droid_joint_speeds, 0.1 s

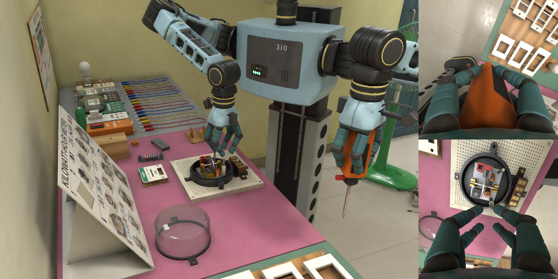R joints 116 13 -115 110 -72 65 101, 365 9 128, 1 0 -100, -97 23 -1, 16, tips 18 -16 131, 19 16 131, -19 16 131, -19 -16 131. L joints 101 77 -82 102 -84 108 22, 432 394 258, 0 0 -100, 100 -9 0, 19, tips 19 17 130, 19 -18 130, -19 -17 130, -19 17 130. Torso joints 674. Base. Camera 1070 581 612, -67 -59 -45, -66 75 -1

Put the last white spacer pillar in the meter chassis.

[0.23, 0.77, -0.10, 0.18, 0.03, 0.34, -0.57, 0.86, 0.000, 0.000, 0.000, 0.000, 0.000, 0.000, 0.000, 0.000, 0.000, 0.000, 0.000, 0.000, 0.00, 0.00, 0.00, 0.00, 0.00, 0.00, -0.01, 0.96, 0.000, 0.000, 0.000, 0.000, 0.000, 0.000, 0.000, 0.000, 0.000, 0.000, 0.000, -0.010, 0.000, 0.000, 0.000, 0.00]
